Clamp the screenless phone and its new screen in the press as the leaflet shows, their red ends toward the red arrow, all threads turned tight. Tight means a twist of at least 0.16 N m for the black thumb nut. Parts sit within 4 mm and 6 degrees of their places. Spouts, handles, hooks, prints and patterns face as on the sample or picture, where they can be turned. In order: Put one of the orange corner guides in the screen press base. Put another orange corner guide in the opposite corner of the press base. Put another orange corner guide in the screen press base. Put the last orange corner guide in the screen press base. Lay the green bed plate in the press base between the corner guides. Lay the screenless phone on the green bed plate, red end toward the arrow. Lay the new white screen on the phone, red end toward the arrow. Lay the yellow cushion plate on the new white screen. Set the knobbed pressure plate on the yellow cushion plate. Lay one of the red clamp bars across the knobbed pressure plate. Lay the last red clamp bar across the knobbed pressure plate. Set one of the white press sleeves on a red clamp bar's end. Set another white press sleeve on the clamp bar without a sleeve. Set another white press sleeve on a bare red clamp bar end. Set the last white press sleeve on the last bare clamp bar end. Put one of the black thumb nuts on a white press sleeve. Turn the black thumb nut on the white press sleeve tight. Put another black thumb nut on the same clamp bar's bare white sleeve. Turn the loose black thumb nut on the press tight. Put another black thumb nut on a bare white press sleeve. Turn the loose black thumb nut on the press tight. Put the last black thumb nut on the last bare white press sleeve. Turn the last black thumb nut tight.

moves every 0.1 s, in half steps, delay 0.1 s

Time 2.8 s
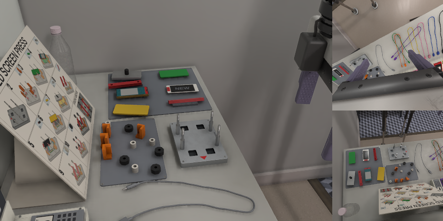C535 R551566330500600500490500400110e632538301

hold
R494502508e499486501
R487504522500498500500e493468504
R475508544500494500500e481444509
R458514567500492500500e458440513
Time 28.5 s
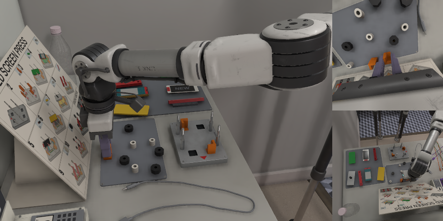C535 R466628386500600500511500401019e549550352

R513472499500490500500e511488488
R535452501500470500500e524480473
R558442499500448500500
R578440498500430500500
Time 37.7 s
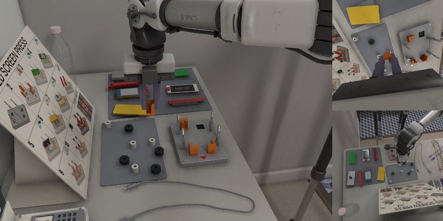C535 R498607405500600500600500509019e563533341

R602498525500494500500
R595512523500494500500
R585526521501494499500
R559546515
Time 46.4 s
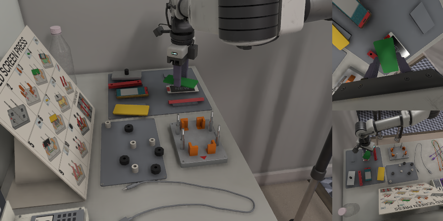C535 R514618452500600501549500587046e538539366

R513468400500550500500
R513470400500550500500
R512470399499550499500
R512470399499550499500
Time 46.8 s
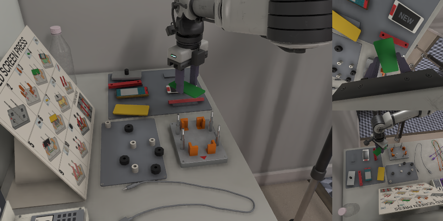C535 R517612431500600501577500564046e553533349

R512474402500550500500
R513480403500548500500
R510490406499546499500e579496451
R510504411499544499500e572506460
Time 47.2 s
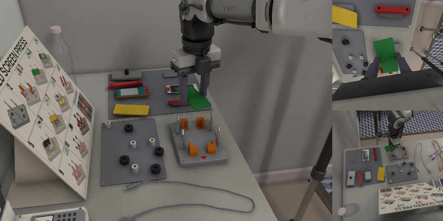C535 R520607410500600500594500533046e571530337

R508530431500534500500
R506550455499524501500
R503552479499512501500
R499540493500504500500
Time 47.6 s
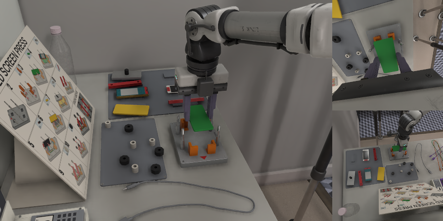C535 R521616399500600500599500515046e579534332

R499524499
R500512500
R501504501
R501502501
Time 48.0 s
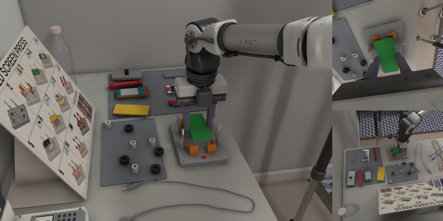C535 R521619399500600500599500515046e578536332

hold
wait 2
R500508500
R500518500
R499528501
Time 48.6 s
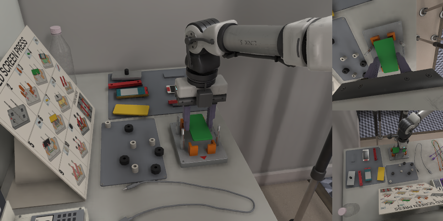C535 R521621399500600500599500515046e578537332

R500530500
R500530500
R500526500
R500520500
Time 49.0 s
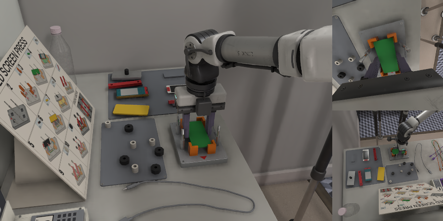C535 R521627399500600500599500515046e577541333

R500514500
hold
R500502500
hold
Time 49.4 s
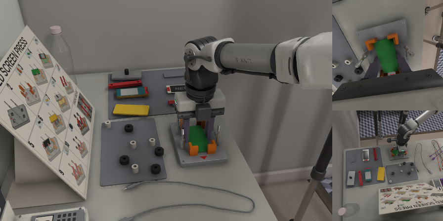C535 R521629399500600500599500515046e576541333

hold
R500500500
hold
hold
hold
R500500500500500500511
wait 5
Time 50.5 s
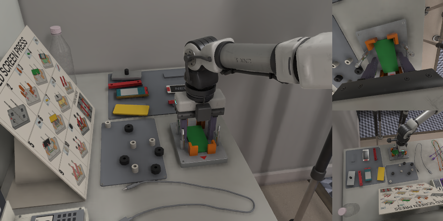C535 R521629399500600500599500515057e576541333

R500494500
R500480500
R500458500
R500428500
R494410508500494500504
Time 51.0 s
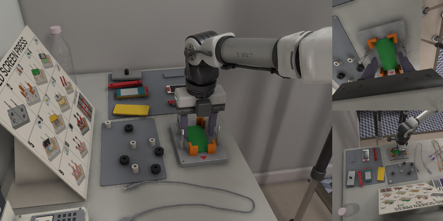C535 R521620399500600500599500515057e578536332

R479412527500480500500
R460432551500462500500
R443464572500446500500
R434492582500436500500
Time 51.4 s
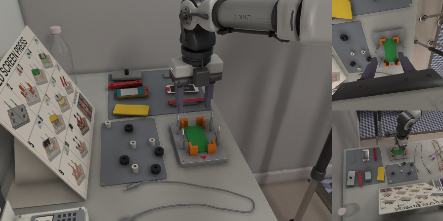C535 R515606407500600500594500534061e568529338

R432510587500434500500
R432516587500434500500
R435520587500434500500
R434520585500432503500
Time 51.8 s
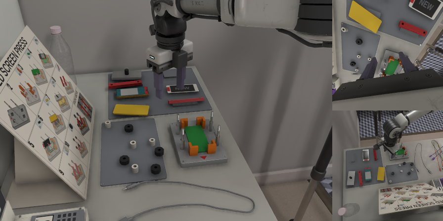C535 R501608425501600500567500574061e549531353

R434522585500434503500
R434522585501436501500
R436524581500436500500
R439528576499440501500
